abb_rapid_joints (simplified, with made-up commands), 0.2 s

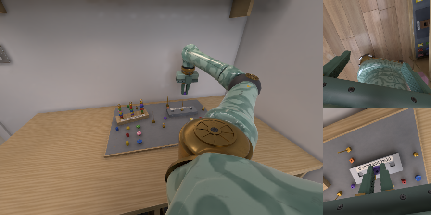R joints 99 117 -73 78 126 -120 71, 199 -755 984, 5 -13 -99, -93 -37 0, 13. L joints 9 -1 -16 98 37 -117 55, 384 147 582, 0 0 -100, 0 -100 0, 110. Torso joints 230. Base. Head -74 32. Camera 139 -86 1286, 24 -82 -53, -96 -28 0
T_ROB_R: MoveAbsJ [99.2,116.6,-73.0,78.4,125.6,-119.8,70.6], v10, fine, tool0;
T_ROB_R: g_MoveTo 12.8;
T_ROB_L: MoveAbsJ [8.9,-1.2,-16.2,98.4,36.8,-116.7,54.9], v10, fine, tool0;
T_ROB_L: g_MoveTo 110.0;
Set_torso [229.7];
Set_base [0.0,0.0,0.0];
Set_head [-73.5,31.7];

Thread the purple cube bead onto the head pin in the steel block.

T_ROB_R: MoveAbsJ [99.6,120.5,-73.8,87.7,128.2,-119.9,70.9], v200, fine, tool0;
T_ROB_R: g_MoveTo 0.0;
Set_head [-73.4,31.7];
